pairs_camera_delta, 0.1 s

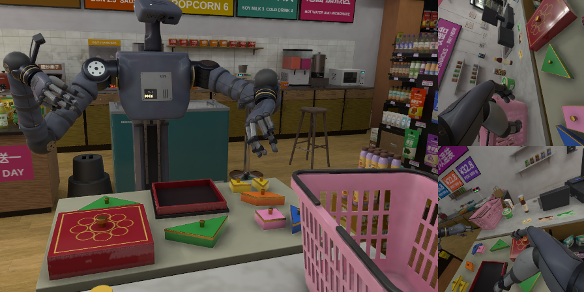R -403 -130 1014, 83 45 33, 18 34 -92, 96, tips 15 -12 123, 23 106 124, 6 106 125, -10 40 66, -21 39 59. L 130 9 952, 36 92 -14, 65 -14 74, 47, tips 15 -16 124, 24 -78 126, 6 -78 125, -10 -40 66, -21 -39 60. Base. Camera 482, 2 -97 -25

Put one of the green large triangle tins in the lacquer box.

R: position x=+0 y=+0 z=+0 thumb thumb_x=+0 thumb_y=+0 thumb_z=+0 index index_x=+0 index_y=+0 index_z=+0 middle middle_x=+0 middle_y=+0 middle_z=+0 ring ring_x=+0 ring_y=-1 ring_z=+0 little little_x=+0 little_y=+0 little_z=+0 | L: position x=-54 y=+27 z=-13 rotation rx=+2.0 ry=+1.5 rz=+3.0 grip=-1 thumb thumb_x=+0 thumb_y=+0 thumb_z=+0 index index_x=+0 index_y=+0 index_z=+0 middle middle_x=+0 middle_y=+0 middle_z=+0 ring ring_x=+0 ring_y=+0 ring_z=+1 little little_x=+1 little_y=+0 little_z=+0
